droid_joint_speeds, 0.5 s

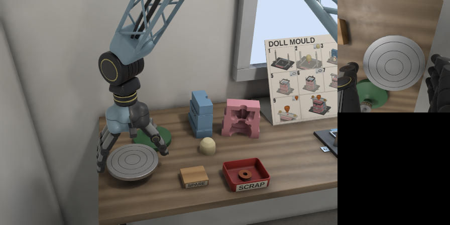R joints -28 47 13 98 -17 37 -49, 625 424 67, 0 0 -100, -17 99 0, 152, tips 0 -92 176, 30 90 178, 0 91 178, -30 91 178. Torso joints 566. Camera -65 332 639, 85 -2 -53, -4 -100 -2

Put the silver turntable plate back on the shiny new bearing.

[-0.01, 0.04, -0.01, -0.01, -0.01, -0.04, 0.01, 0.00, 0.000, 0.003, -0.001, 0.000, -0.003, 0.000, 0.000, 0.000, 0.000, 0.000, 0.000, 0.000, 0.000]
